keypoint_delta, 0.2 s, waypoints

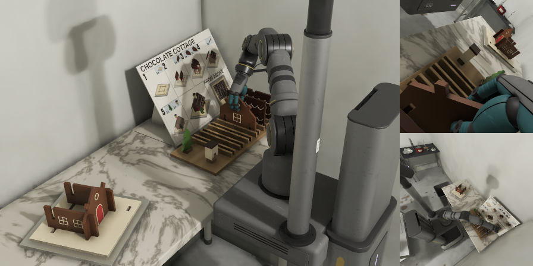R 108 846 1505, 0 100 0, -62 0 -79, 4, tips 13 32 104, 18 48 104, 3 48 105. Base. Camera 946, -2 53 85, 100 3 0

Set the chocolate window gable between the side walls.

R499480500498499496503499503t500508497i500496498m500496498 B500500500
